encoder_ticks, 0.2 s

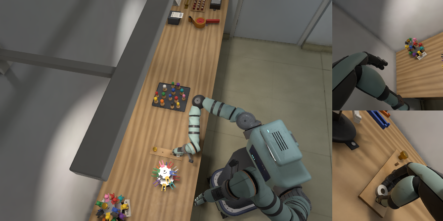R joints 69 68 -84 119 62 -93 138, 484 -269 20, 0 0 -100, 87 -50 0, 19, tips 13 22 104, 18 54 105, 4 53 105. L joints 151 46 -83 49 149 -130 84, 486 112 641, 0 0 -100, -100 0 0, 81, tips 13 10 103, 18 -89 104, 3 -90 105. Torso joints 224. Base. Camera 626 193 1498, -10 -49 -87, -95 30 -6
2837,2826,1091,3398,2757,990,3620,19,13,22,104,18,54,105,4,53,105,3765,2566,1104,2606,3744,565,3008,81,13,10,103,18,-89,104,3,-90,105,224,0,0,2048

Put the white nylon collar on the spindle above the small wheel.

2835,2824,1090,3396,2755,991,3620,3,14,34,101,18,46,103,4,50,104,3765,2565,1104,2604,3744,565,3007,81,13,10,103,18,-89,104,3,-90,105,224,0,0,2048
